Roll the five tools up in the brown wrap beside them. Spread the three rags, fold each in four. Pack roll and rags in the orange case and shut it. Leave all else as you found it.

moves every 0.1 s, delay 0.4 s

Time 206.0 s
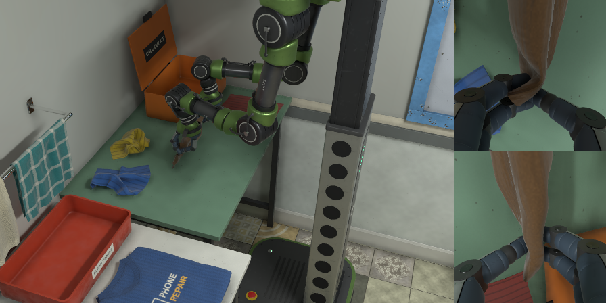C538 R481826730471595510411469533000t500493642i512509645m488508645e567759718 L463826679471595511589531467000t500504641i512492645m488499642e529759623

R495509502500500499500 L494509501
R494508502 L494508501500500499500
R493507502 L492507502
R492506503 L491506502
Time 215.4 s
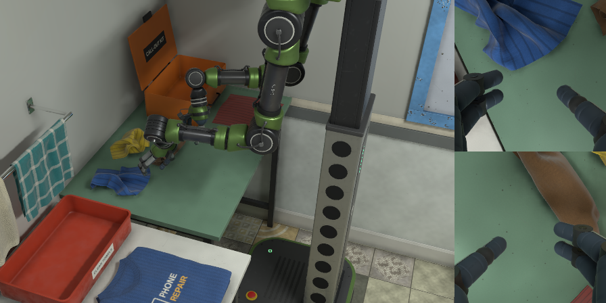C538 R471822696477597512450478584051t500466645i512533646m488533646e561758714 L440822647461591515574521563058t500538646i512463647m488463647e533760614

R488501477494513499500t500500501i500499500m500499500 L493502491509481498500
R490501481495511499500t500500501 L495501493507484498500
R492501486496509499500t500499500 L496500494505487498500
R496500492 L498500497503492499500
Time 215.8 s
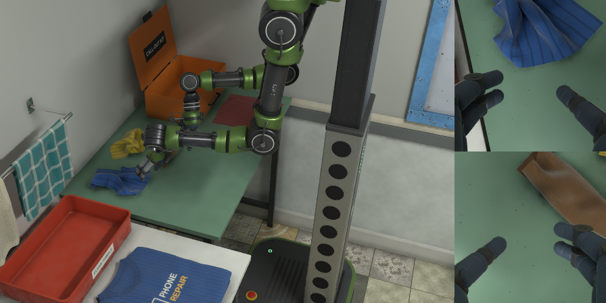C538 R467823689481598510462484591050t500466645i512533646m488533646e556757713 L437823644461591514559513579056t500537646i512463647m488464647e534760613

hold
hold
hold
hold
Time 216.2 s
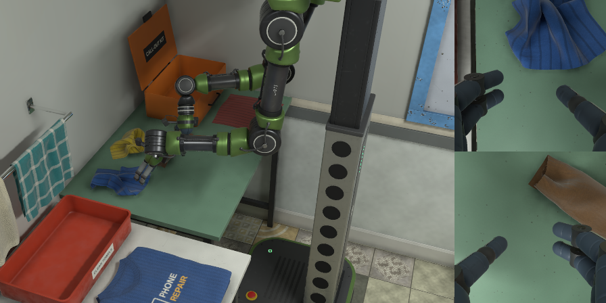C538 R463823682484598507475489596048t500466646i512532647m488532647e552756711 L435823642461591515543504590056t500537646i512463647m488464647e535760613

hold
hold
R501500501
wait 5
R501498500e500505500 Le500505500
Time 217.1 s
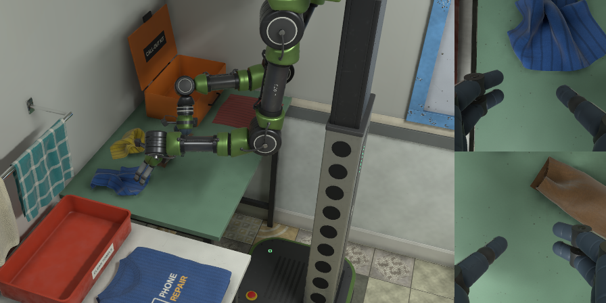C538 R462823682484599506475490596048t500466645i512532647m488532647e552756711 L434824641460591515542504591056t500537646i512463647m488464647e535760613

Re500509500 L501498500e500509500
Re501513500 Le501513500
Re501515500 Le501515500
Re500517500 Le501517500
Re500520500 Le500520500
Re500522500 Le500522500
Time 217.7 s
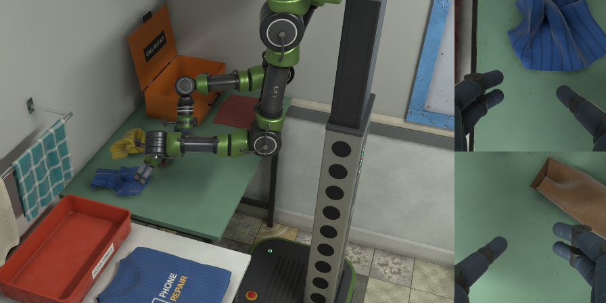C538 R462823682484599506475490596048t500466645i512532647m488532647e552758711 L434823641460591515542504591056t500537646i512463647m488464647e535762613

Re499523500 Le499523500
Re499524500 Le499524500
Re498524500 Le498525500
Re497525500 Le497525500
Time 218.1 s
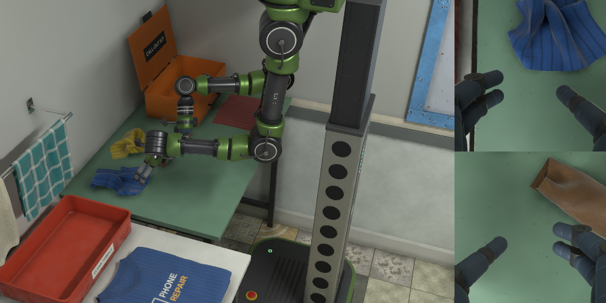C538 R462823682484598506475490596048t500466645i512532647m488532647e552763711 L434823641460591515542504591056t500537646i512463647m488464647e535767613

Re497524499 Le497525500
Re496524499 Le496525500
Re495524499 Le496525500
Re495524499 Le495525500
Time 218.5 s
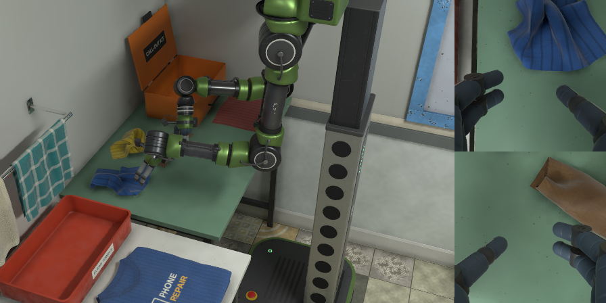C538 R463823682484598506475490596048t500466645i512532647m488532647e552772711 L434823641460591515542504591056t500537646i512463647m488464647e536776613

Re494524499 Le494525500
Re494524499 Le493525500
Re494521499 Le493523500
Re494518499 L501499501e494520500
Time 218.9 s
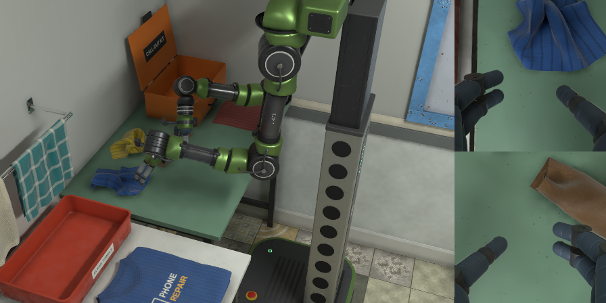C538 R462823682484598506475490596048t500466645i512532647m488532647e551780711 L434823641460591515542504591056t500537646i512463647m488464647e535785613

Re495515499 L501500501e494516500
R501500501e496512499 Le495513500
Re497509499
hold
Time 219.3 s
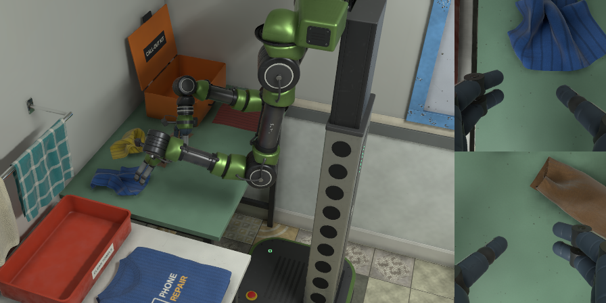C538 R462823682484598506475490596048t500466645i512532647m488532647e550789711 L434823641460591515542504591056t500537646i512463647m488464647e533793613

hold
R501500500
hold
hold
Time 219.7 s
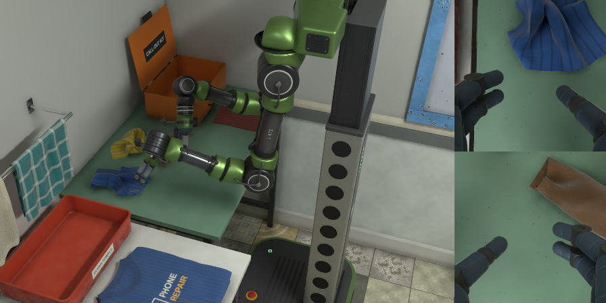C538 R462823682484598506475490596048t500466645i512532647m488532647e548793710 L434823641460591515542504591056t500537646i512463647m488464647e531799613

R495502499 L497502500499501499500
R487504497 L492503501498501497500
R477507495500500499500 L484505501497502495500
R469509493499500498500 L479507502497502493500
R465511492499500498500 L476509502496503491500
R464511491499500498500 L475509502496503491500
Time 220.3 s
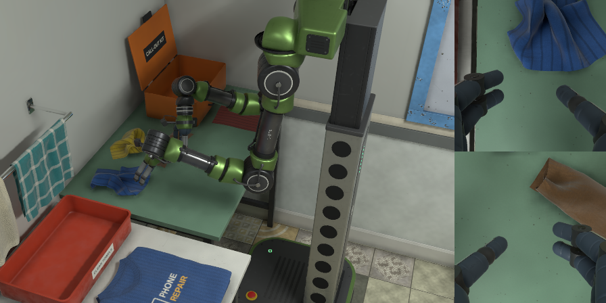C538 R461824682484599506475490596048t500466645i512532647m488532647e548794710 L434824641461591514542504591056t500537646i512463647m488464647e531799613

R464511491 L475508501496503491500
R464510491499500499500 L476508501496503492500
R464510492499500499500 L476508502496503492500
R465510492499500498500 L477509502496502492500
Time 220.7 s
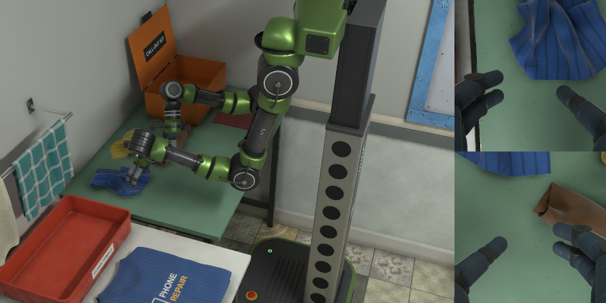C538 R449828679487599505475492596048t500466645i512532647m488532647e535788708 L425827642471595511546504589056t500537646i512463647m488464647e516796614

R471508494 L480507502497502493500
R478506495 L485505501497502495500
R488503498499500500500 L492502501498501497500
hold
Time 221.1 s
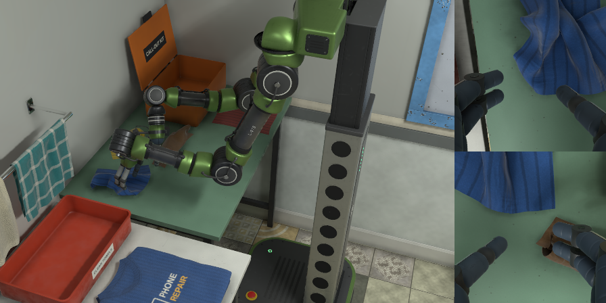C538 R437831676489599505475493597048t500466645i512532647m488532647e526782706 L417830642481598508549503587056t500537646i512463647m488464647e506793615

hold
hold
hold
hold
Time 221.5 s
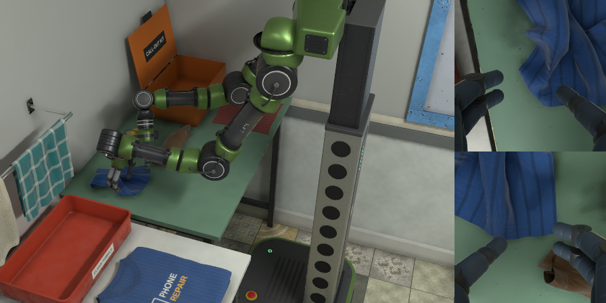C538 R429834675490599504475494597048t500466645i512532647m488532647e516773705 L412832643487599505550503586056t500537646i512463647m488464647e496788617

hold
R501501500 L502501500500502500500i500501500
R501504500500500499500 L502504500500505500500t500499500m500501500
R500507501499500498500 L502508500499508499500
R499510501499500497500 L502510500498510499500
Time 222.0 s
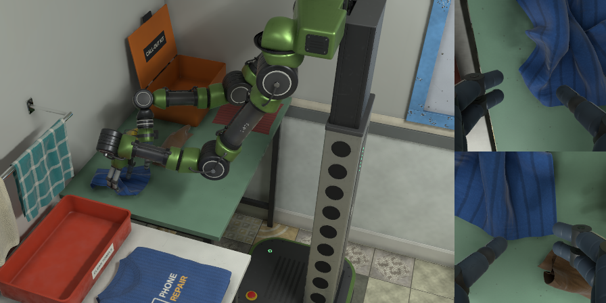C538 R429834675490599504475494597048t500466645i512532647m488532647e516773705 L412832643487599504550503586056t500537646i512463647m488464647e496788617

R499511501499500497500 L503512501498511498500i500501500
R500512501499500497500 L503512501498512498500t500499500
R500510501499500498500 L503512500498511498500t500495499i500503499m500504499
R501509502499500498500 L502511500498510499500t500499500i500501500m500501500
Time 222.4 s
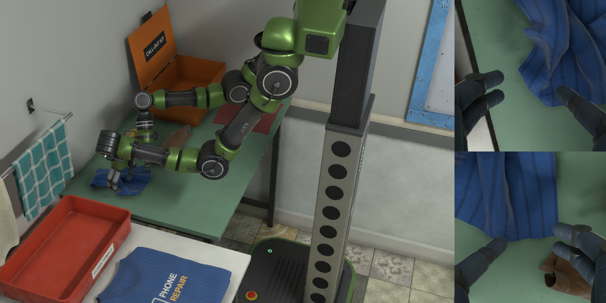C538 R429836675492600503475495597048t500466645i512532647m488532647e515773705 L412834642488599505556503583055t500537646i512464647m488464647e495788617

R501508501 L502510500498508499500i500501500
R501507501499500499500 L502509501499507499500
R501506501 L501507500499505499500
R502505501500500499500 L501506500499503499500
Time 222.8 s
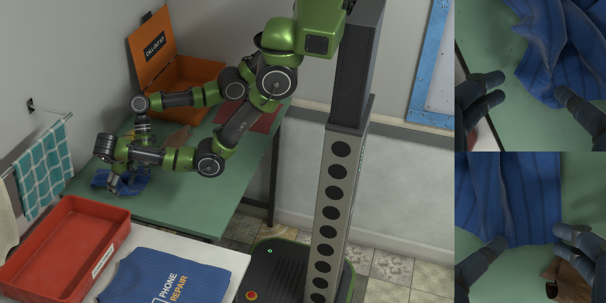C538 R428840675496600502474497597048t500466645i512532647m488532647e511768705 L413840642491600504568503573050t500534645i512466646m488466646e492786618

R501504501 L501505500499502499500
R501504501 L502505500
R502504501499500500500e494496500 L502504500499501499500
R502504501e495497500 L502504501499501499500
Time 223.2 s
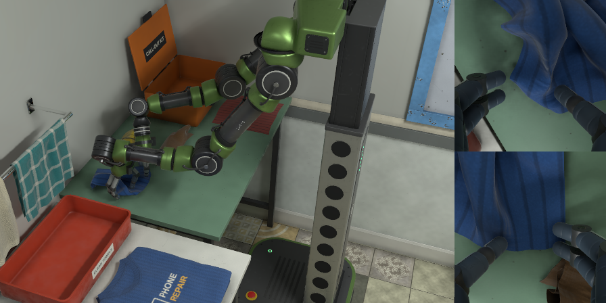C538 R428843675497600501474498597048t500466645i512532647m488532647e509767705 L413843642493600503573503569052t500535646i512466646m488466647e491785618

R502504501 L501504501
R502505501500500499500 L501505501500501499500
Rm500501500
hold
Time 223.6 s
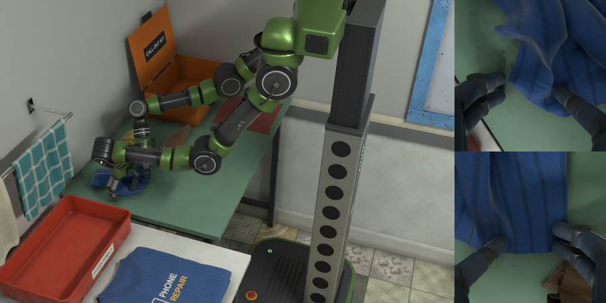C538 R428845675497600501474499597048t500467645i512532647m488532646e507765705 L413844642494600502574503567052t500535646i512466646m488466647e490784619

L501504500499500500500t500502500
Rt500500501m500501501
hold
Rt500504501i500496501m500497501 Lt500497501i500504500m500504500
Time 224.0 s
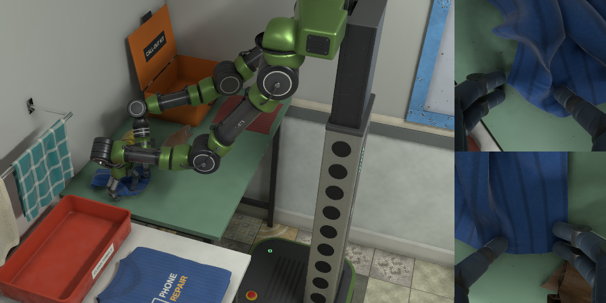C538 R428845675498600500474499597048t500467645i512532646m488532646e506763705 L413845642495600503575502567051t500534645i512466646m488466647e488783619

Rt500505499i500496499m500496499 Lt500495500m500505499
Rt500516496i500488498m500488498 Lt500484497i500512498m500513498
Rt500525492i500481495m500480495 Lt500474492i500519495m500519495
Rt500524492i500481495m500481495 Lt500475492i500519495m500519495
Rt500516494i500485496m500485496 Lt500483494i500515496m500515496
Rt500505500i500494500m500494500 Lt500495501i500507500m500507500
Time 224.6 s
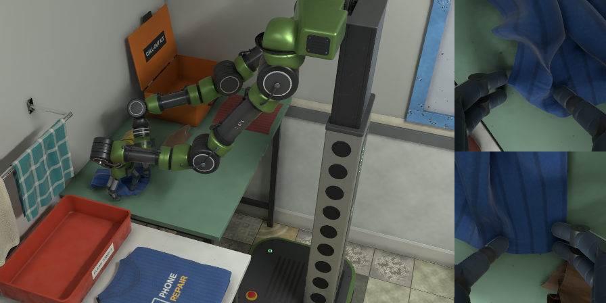C538 R428845675498600500474499597045t500468645i512530647m488531646e506763705 L413845643495600503575502566048t500533645i512468646m488468647e488783619

Rt500497503i500500502m500500502 L502499501t500503504i500501502m500501502
Rt500495504i500502503m500502503 Lt500505504i500499502m500500502
Rt500496503i500503502 Lt500504503
Rt500495503i500504502m500504502 Lt500506503i500497502m500498502
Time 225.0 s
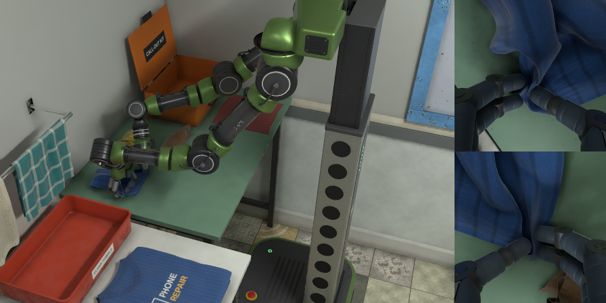C538 R428846675498600501474499597001t500493638i512511641m488511641e506763704 L413846642495600502575502567003t500508638i512487642m488487642e489784619

Rt500492503i500508503m500508503 L501501501t500510504i500494502m500494502
Rt500489504i500510503m500510503 Lt500513504i500492502m500491502
Rt500489504i500510503m500510503 Lt500513504i500493501m500491502
Rt500489503i500509502m500509503 Lt500512503m500493501
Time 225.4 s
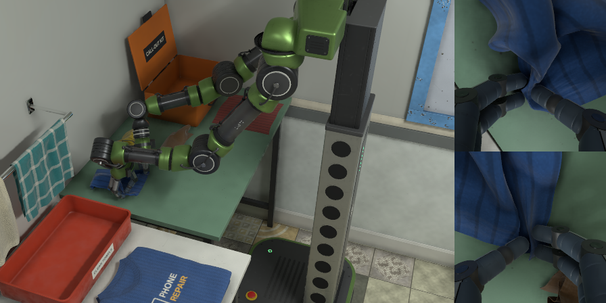C538 R428845675498600501474499597004t500489642i512511644m488511643e506763704 L413845642495600502575503567005t500510641i512487644m488488644e489784619

Rt500490502i500507501m500507502 Lt500512503m500497501
Rt500491502i500506501m500506502 Lt500512503
Rt500499502i500499501m500500501 Lt500503503i500504500m500504500
Rt500507498i500493499m500494499 L502504501t500500501i500503499m500503499
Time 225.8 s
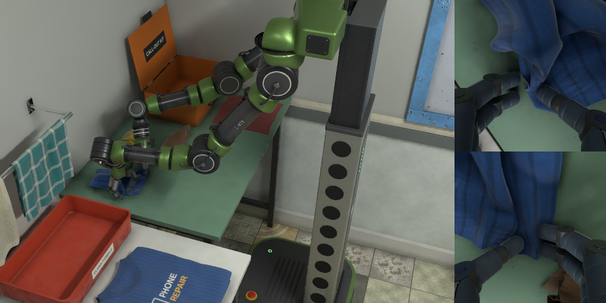C538 R428845675498600501474499597018t500483644i512518646m488518646e506763704 L413845642495600502575503567020t500517643i512479646m488480646e488783619

Rt500517493i500485495m500487495 Lt500490497i500509497m500509497
Rt500525488i500480492m500480492 L501505501t500498499i500502499m500503499
Rt500517493i500486495m500486495 Lt500492497i500507498m500507498
Rt500505499i500495499m500495499 Lt500502502i500499501m500499501
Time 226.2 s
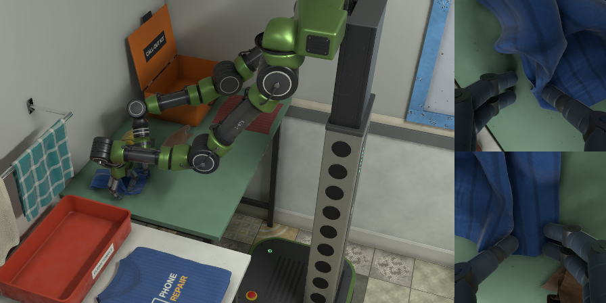C538 R428845675498600500474499597026t500479645i512522647m488520646e506763704 L413845642495600502575502567025t500521644i512479647m488478647e488783619

Rt500501501i500499501m500498501 L501502500t500496499i500504499m500504499
Rt500498502i500501501m500499501 Lt500495499i500504499m500505499
Rt500500501i500500501 Li500505499
Rt500504499i500497500m500496500 Lt500489496i500510497m500510497
